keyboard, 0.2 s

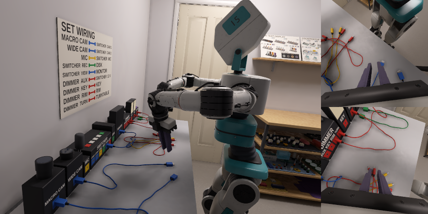R 26 388 1143, -4 94 34, 99 0 11, 21. L 65 389 822, 25 94 24, 69 0 -73, 21. Base. Camera 468, 2 23 97, 100 -9 0

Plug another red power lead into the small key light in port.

L> d5 r1 s10 i1 e14 l2
